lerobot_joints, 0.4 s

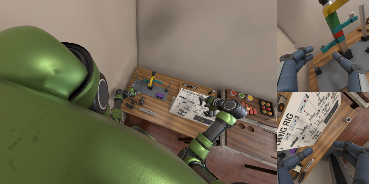R joints 6 5 113 31 -93 126, 524 -219 320, 5 -6 -100, -58 -81 2, 46, tips 0 -32 129, 12 31 131, -12 31 131. L joints 39 -11 75 72 -67 -42, 498 319 165, 99 -1 -10, -7 -83 -55, 50, tips 0 34 146, 12 -33 146, -12 -33 147. Torso joints 825. Base. Camera 83 36 1029, 35 25 -90, 58 -81 0
{"right_j1.pos": 6.1, "right_j2.pos": 5.2, "right_j3.pos": 112.9, "right_j4.pos": 31.2, "right_j5.pos": -92.7, "right_j6.pos": 126.4, "right_grip.pos": 37, "right_thumb_x.pos": 0.0, "right_thumb_y.pos": -32.4, "right_thumb_z.pos": 129.4, "right_index_x.pos": 11.5, "right_index_y.pos": 31.2, "right_index_z.pos": 130.5, "right_middle_x.pos": -11.5, "right_middle_y.pos": 30.6, "right_middle_z.pos": 130.6, "left_j1.pos": 38.6, "left_j2.pos": -11.2, "left_j3.pos": 75.1, "left_j4.pos": 71.7, "left_j5.pos": -67.0, "left_j6.pos": -42.3, "left_grip.pos": 39, "left_thumb_x.pos": 0.0, "left_thumb_y.pos": 34.0, "left_thumb_z.pos": 145.6, "left_index_x.pos": 11.5, "left_index_y.pos": -32.8, "left_index_z.pos": 146.5, "left_middle_x.pos": -11.5, "left_middle_y.pos": -33.0, "left_middle_z.pos": 146.5, "t1.pos": 825.2, "forward.pos": 0.0, "left.pos": 0.0, "turn_left.pos": 0.0}

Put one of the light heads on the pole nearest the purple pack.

{"right_j1.pos": 6.1, "right_j2.pos": 5.2, "right_j3.pos": 112.9, "right_j4.pos": 31.2, "right_j5.pos": -92.6, "right_j6.pos": 126.3, "right_grip.pos": 37, "right_thumb_x.pos": 0.0, "right_thumb_y.pos": -33.1, "right_thumb_z.pos": 129.2, "right_index_x.pos": 11.5, "right_index_y.pos": 31.3, "right_index_z.pos": 130.4, "right_middle_x.pos": -11.5, "right_middle_y.pos": 30.1, "right_middle_z.pos": 130.3, "left_j1.pos": 37.2, "left_j2.pos": -12.9, "left_j3.pos": 84.3, "left_j4.pos": 52.4, "left_j5.pos": -72.0, "left_j6.pos": -41.0, "left_grip.pos": 40, "left_thumb_x.pos": 0.0, "left_thumb_y.pos": 33.7, "left_thumb_z.pos": 145.5, "left_index_x.pos": 11.5, "left_index_y.pos": -32.8, "left_index_z.pos": 146.5, "left_middle_x.pos": -11.5, "left_middle_y.pos": -33.3, "left_middle_z.pos": 146.5, "t1.pos": 825.2, "forward.pos": -0.3, "left.pos": 0.1, "turn_left.pos": 0.0}
